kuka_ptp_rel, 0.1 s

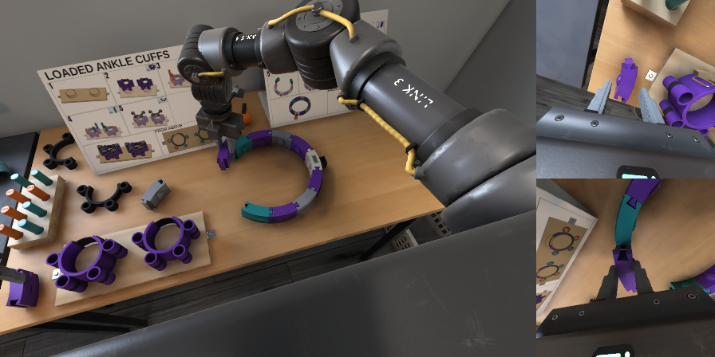R joints 90 -5 -114 57 -69 12 10, 595 -27 94, 0 0 -100, -57 -82 0, 27. L joints 97 76 -123 114 -65 -8 -45, 364 501 79, 0 0 -100, 16 -99 0, 47. Torso joints 742. Head -16 58. Camera 116 -18 664, 51 -14 -85, -27 -96 0

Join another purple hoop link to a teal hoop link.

R: PTP_REL {A1 -0.89, A2 -0.49, A3 -0.57, A4 -1.39, A5 0.59, A6 0.01, A7 -0.63}
R: GRIP(0.0)
